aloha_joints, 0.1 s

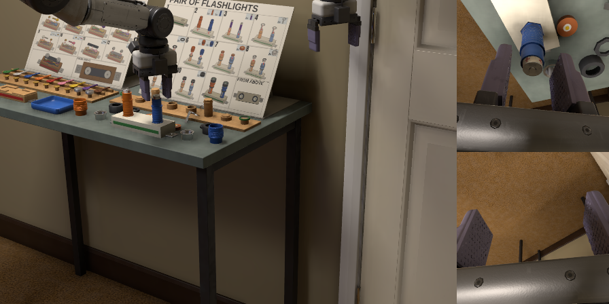R joints -48 3 0 132 0 -84 0, 103 -250 207, 0 -3 -100, 4 -100 3, 94. L joints -4 35 -58 106 14 -73 65, 193 172 100, 0 0 -100, 10 -100 0, 41. Torso joints 760. Base. Camera -1505 541 609, 89 -29 -36, -31 -95 -1
[-0.075, 0.614, -1.018, 1.844, 0.248, -1.278, 1.135, 0.44, -0.838, 0.059, -0.003, 2.304, 0.004, -1.465, 0.006, 1.00, 0.760, 0.000, 0.000, 0.000]

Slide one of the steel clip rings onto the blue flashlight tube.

[-0.075, 0.614, -1.018, 1.844, 0.248, -1.278, 1.135, 0.50, -0.838, 0.059, -0.003, 2.304, 0.004, -1.465, 0.006, 1.00, 0.760, 0.000, 0.000, 0.000]
